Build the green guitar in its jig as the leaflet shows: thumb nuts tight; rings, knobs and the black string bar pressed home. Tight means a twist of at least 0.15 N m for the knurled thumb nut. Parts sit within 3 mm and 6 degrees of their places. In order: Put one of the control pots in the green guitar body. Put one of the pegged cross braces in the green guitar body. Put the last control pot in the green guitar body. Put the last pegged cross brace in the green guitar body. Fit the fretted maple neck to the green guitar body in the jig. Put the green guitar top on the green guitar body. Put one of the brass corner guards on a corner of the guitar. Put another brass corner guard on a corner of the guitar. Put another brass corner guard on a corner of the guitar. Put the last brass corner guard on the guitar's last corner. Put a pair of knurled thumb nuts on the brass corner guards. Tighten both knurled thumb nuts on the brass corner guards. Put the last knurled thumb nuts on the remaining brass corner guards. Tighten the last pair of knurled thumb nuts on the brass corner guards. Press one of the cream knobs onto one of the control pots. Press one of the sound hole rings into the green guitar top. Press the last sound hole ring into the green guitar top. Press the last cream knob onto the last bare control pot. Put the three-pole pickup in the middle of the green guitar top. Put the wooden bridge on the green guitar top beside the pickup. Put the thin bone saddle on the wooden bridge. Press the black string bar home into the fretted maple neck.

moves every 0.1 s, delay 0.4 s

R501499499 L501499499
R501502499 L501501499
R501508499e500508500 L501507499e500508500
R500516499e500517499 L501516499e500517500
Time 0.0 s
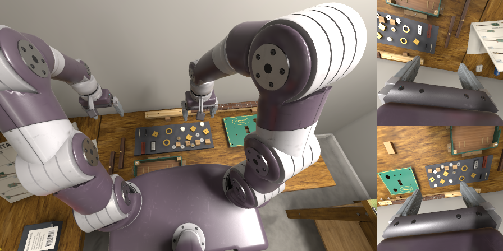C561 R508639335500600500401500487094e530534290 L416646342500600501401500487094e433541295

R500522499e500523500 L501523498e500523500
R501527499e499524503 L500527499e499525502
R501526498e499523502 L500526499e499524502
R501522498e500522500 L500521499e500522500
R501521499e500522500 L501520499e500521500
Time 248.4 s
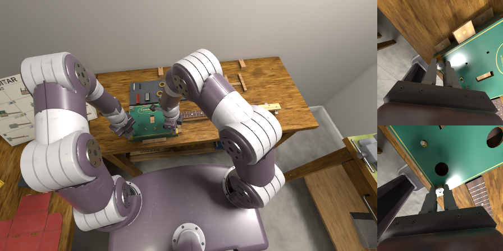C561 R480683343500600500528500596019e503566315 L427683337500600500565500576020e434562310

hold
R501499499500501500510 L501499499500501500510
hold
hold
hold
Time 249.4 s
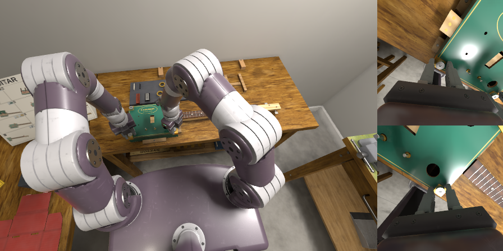C561 R480683343500600500556500583029e503566315 L427683337500600499585500552030e434562310

R501500499500439500500 L501499499500439500500
R501500499500453500470 L501499499500453500470
R501499499500476500500 L501499499500476500500
hold
R501499499 L501499499
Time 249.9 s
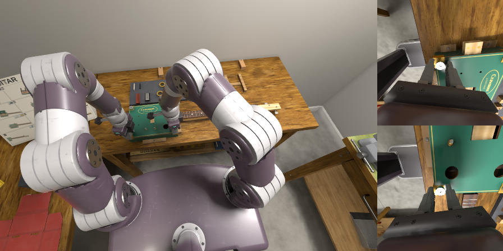C561 R480682343500600500463500593029e503566315 L427683337500600500504500600030e434562310

hold
hold
R501499499500519500500 L501499499500519500500
R501499499500537500500 L501499499500537500500
R501499499500546500500 L501499499500545500500
R501499499500543500500 L501499499500545500500
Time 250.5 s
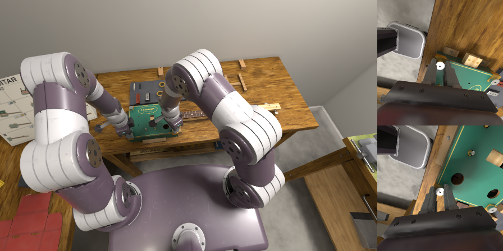C561 R480683343500600500435500576021e503566315 L427683337500600501472499596021e434562309

R501499499500528500500 L501499499500545500500
L501499499500542500500
L501499499500528500500
L501499499500512500500
hold
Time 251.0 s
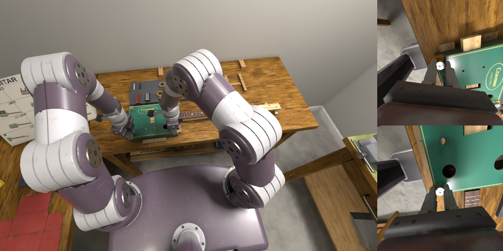C561 R480683343500600500492500600020e503566315 L427683337500600500536500593020e434562309

hold
L501499499500500500510
hold
hold
hold
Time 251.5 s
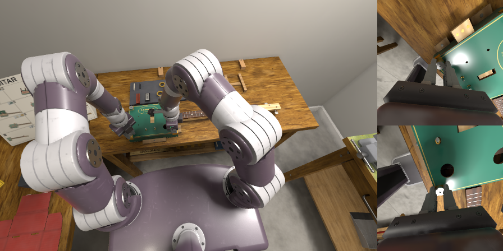C561 R480683343500600500496500600019e503566315 L427683337500600500565500576021e434562310

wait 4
R501499499500525500500 L500489499
R501499499501548500500 L497479497
R501499499501553500500 L490474492
R501499499500479500500 L503509500
hold
hold
